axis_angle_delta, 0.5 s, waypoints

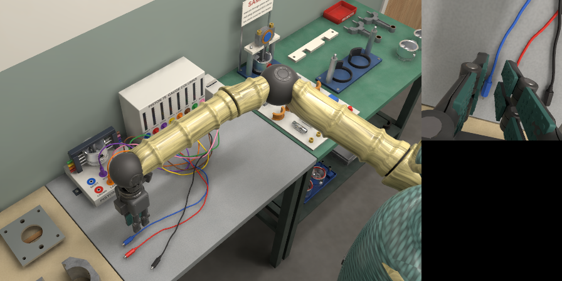R 717 256 63, 1 1 -100, -99 12 0, 20. Camera 131 654 1174, 41 -52 -75, -78 -63 0

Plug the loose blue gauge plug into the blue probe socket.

position: -0.3 0.4 -4.6; rotation: -0.39 0.65 0.65 0.1
